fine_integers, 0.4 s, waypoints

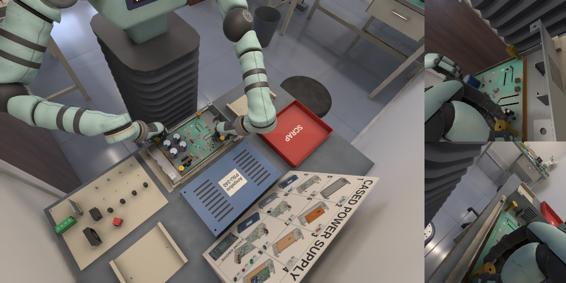R 330 -211 49, 0 0 -100, 8 100 0, 10, tips 12 26 104, 18 50 105, 3 49 105. L 468 -27 47, 0 0 -100, 78 63 0, 10, tips 14 -27 105, 19 -50 105, 3 -49 105. Base. Camera 699 -352 731, -31 37 -88, 65 75 8
32988,-21140,4861,-1334,-31362,22,1020,1228,2645,10442,1819,4980,10504,316,4870,10482,46830,-2703,4726,13491,28344,-66,962,1354,-2727,10470,1876,-5025,10531,347,-4875,10482,0,0,0

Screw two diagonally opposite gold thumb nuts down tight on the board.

33028,-21183,5127,4392,-31081,-16,1764,1149,2193,10447,1814,5319,10524,380,5183,10489,46680,-2633,5026,8131,30313,2,1719,1351,-2272,10480,1871,-5500,10552,354,-5354,10466,0,-13,0
